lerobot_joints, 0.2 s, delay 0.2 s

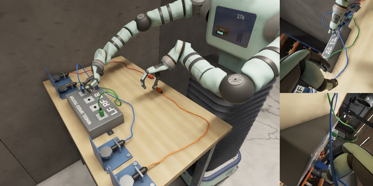R joints 70 43 -88 43 12 44 -26, 714 -215 83, 93 19 -32, -19 98 4, 13, tips 12 26 104, 18 51 105, 3 52 105. L joints 68 19 -74 108 51 -120 119, 457 -52 102, 32 12 -94, -93 22 -29, 31, tips 13 -18 104, 18 -61 105, 4 -61 105. Torso joints 285. Base. Camera 765 490 546, -34 -71 -61, -89 46 -3
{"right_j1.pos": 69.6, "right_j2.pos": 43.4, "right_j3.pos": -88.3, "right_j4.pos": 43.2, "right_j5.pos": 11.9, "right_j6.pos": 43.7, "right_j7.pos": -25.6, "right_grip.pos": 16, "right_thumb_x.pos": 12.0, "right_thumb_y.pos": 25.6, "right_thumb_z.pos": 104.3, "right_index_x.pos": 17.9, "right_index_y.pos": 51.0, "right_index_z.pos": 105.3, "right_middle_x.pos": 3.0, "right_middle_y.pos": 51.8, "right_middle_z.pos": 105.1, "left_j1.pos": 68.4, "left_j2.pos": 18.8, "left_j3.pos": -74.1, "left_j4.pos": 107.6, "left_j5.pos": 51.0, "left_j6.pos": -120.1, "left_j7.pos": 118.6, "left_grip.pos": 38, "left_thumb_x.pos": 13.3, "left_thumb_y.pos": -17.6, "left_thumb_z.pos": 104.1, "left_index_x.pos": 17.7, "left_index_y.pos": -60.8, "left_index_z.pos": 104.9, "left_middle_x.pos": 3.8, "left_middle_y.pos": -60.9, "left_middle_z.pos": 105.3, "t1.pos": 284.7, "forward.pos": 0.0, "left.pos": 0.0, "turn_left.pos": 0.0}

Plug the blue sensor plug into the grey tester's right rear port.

{"right_j1.pos": 69.3, "right_j2.pos": 42.5, "right_j3.pos": -88.4, "right_j4.pos": 41.8, "right_j5.pos": 11.7, "right_j6.pos": 44.4, "right_j7.pos": -25.8, "right_grip.pos": 1, "right_thumb_x.pos": 14.8, "right_thumb_y.pos": 47.3, "right_thumb_z.pos": 96.3, "right_index_x.pos": 16.7, "right_index_y.pos": 37.3, "right_index_z.pos": 100.3, "right_middle_x.pos": 4.1, "right_middle_y.pos": 44.4, "right_middle_z.pos": 102.6, "left_j1.pos": 68.5, "left_j2.pos": 18.8, "left_j3.pos": -74.1, "left_j4.pos": 107.4, "left_j5.pos": 50.9, "left_j6.pos": -119.9, "left_j7.pos": 118.4, "left_grip.pos": 39, "left_thumb_x.pos": 13.2, "left_thumb_y.pos": -17.7, "left_thumb_z.pos": 104.1, "left_index_x.pos": 17.7, "left_index_y.pos": -60.9, "left_index_z.pos": 104.9, "left_middle_x.pos": 3.8, "left_middle_y.pos": -60.9, "left_middle_z.pos": 105.4, "t1.pos": 284.5, "forward.pos": -0.1, "left.pos": -0.1, "turn_left.pos": 0.0}
